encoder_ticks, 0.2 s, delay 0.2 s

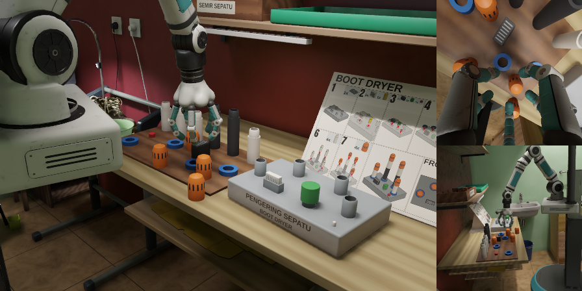R joints -29 26 123 0 25 120, 461 220 883, 9 5 -99, -1 -100 -5, 66, tips 0 -41 146, 39 -13 147, 24 33 147, -24 33 147, -39 -12 146. Torso joints 693. Base. Camera -1 -692 1254, 47 80 -37, 87 -50 1
1722,2341,3453,2047,2328,3409,66,0,-41,146,39,-13,147,24,33,147,-24,33,147,-39,-12,146,693,0,0,2048

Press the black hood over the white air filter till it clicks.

1672,2432,3330,2036,2331,3279,67,0,-41,147,40,-12,147,24,33,147,-25,33,147,-40,-13,147,693,0,0,2048
